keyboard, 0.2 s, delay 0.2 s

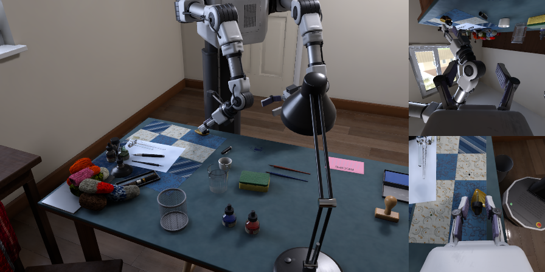R -26 683 1279, -67 66 35, 46 0 89, 35. L 225 589 1231, -92 25 -30, 31 0 -95, 80. Camera 734, -2 50 87, 100 4 0

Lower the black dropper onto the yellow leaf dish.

R> d15 r33 s8 z35
